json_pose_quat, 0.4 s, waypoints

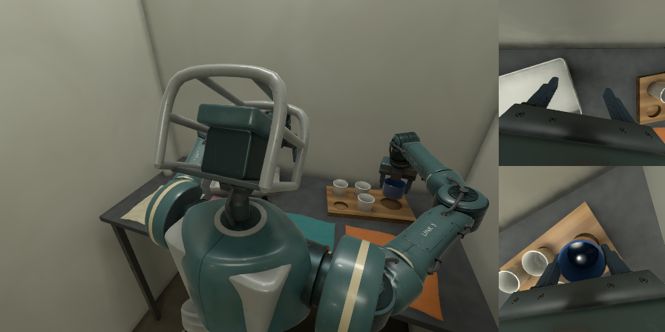R 650 -256 95, 24 -3 -97, -7 -100 1, 71. L 632 180 137, 21 -1 -98, -8 -100 0, 85. Base. Camera -251 -219 635, 72 49 -49, 53 -84 -6
{"right": {"position": [0.650, -0.256, 0.095], "rotation": [0.011, 0.992, -0.032, 0.119], "gripper": 0.071}, "left": {"position": [0.632, 0.180, 0.137], "rotation": [0.002, 0.994, -0.040, 0.104], "gripper": 0.085}, "base": [0.000, 0.000, 0.000]}

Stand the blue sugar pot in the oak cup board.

{"right": {"position": [0.652, -0.263, 0.067], "rotation": [0.011, 0.992, -0.039, 0.118], "gripper": 0.067}}
